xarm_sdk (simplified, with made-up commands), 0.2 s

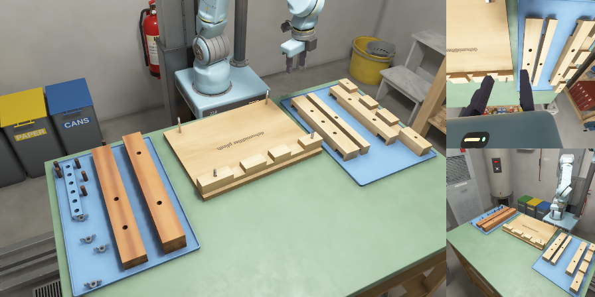R 408 163 220, 4 6 -100, -27 96 5, 48. Base. Camera 1235 -483 821, -66 30 -69, 41 91 0
arm.set_servo_cartesian([407.7, 163.1, 220.1, 177.1, 3.2, -164.5])
arm.set_gripper_position(561)
base.move(0.0, 0.0, 0.0)

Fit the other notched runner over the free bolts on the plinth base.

arm.set_servo_cartesian([404.6, 168.1, 211.1, 177.9, 1.9, -165.5])
